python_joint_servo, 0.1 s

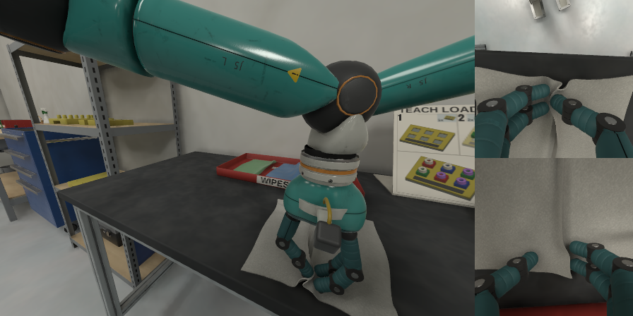R joints 90 43 -88 69 -83 73 157, 565 -164 19, 1 2 -100, 40 92 2, 36, tips 0 -27 145, 12 26 146, -12 26 147. L joints 100 19 -91 88 -88 72 157, 388 -82 16, 0 0 -100, 37 93 0, 0, tips 0 5 141, 12 -13 145, -12 -12 145. Torso joints 480. Base. Head 5 15. Camera 201 8 234, 96 8 -26, 9 -100 0
right.servo_j([1.578, 0.754, -1.538, 1.205, -1.452, 1.269, 2.736])
right.gripper.move(0.036)
right.move_thumb(0.000, -0.027, 0.145)
right.move_index(0.012, 0.026, 0.146)
right.move_middle(-0.012, 0.026, 0.147)
left.servo_j([1.737, 0.331, -1.588, 1.536, -1.544, 1.256, 2.740])
left.gripper.move(0.000)
left.move_thumb(0.000, 0.005, 0.141)
left.move_index(0.012, -0.013, 0.145)
left.move_middle(-0.012, -0.012, 0.145)
torso.move(0.480)
base.move(0.000, 0.000, 0.000)
head.move(0.088, 0.262)

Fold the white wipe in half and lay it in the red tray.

right.servo_j([1.577, 0.750, -1.538, 1.199, -1.452, 1.269, 2.733])
left.servo_j([1.733, 0.329, -1.594, 1.532, -1.549, 1.254, 2.738])
left.move_thumb(0.000, -0.008, 0.135)
left.move_index(0.012, 0.000, 0.139)
left.move_middle(-0.012, 0.001, 0.140)
